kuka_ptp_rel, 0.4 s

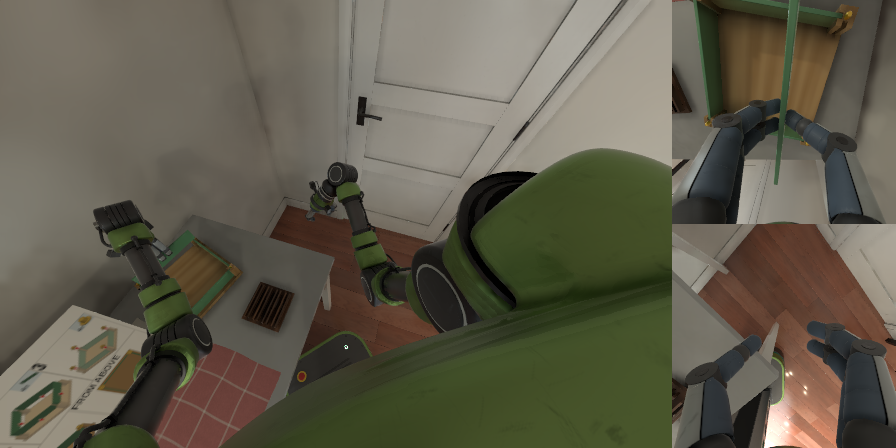R joints 11 13 101 43 -108 85, 571 -236 931, 23 0 -97, 9 -100 2, 50, tips 0 -34 146, 12 33 147, -12 33 147. L joints 5 30 84 -17 -83 -158, 663 309 971, -12 0 -99, 85 52 -10, 0, tips 0 8 144, 12 -9 147, -12 -9 146. Torso joints 664. Base. Camera 96 -35 1656, 47 -27 -84, -50 -87 0

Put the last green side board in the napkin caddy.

R: PTP_REL {A1 0.03, A2 -0.08, A3 0.16, A4 0.03, A5 -0.05, A6 0.02}
R: GRIP(50.5)
L: PTP_REL {A1 2.24, A2 4.96, A3 -13.12, A4 2.33, A5 8.72, A6 -2.97}
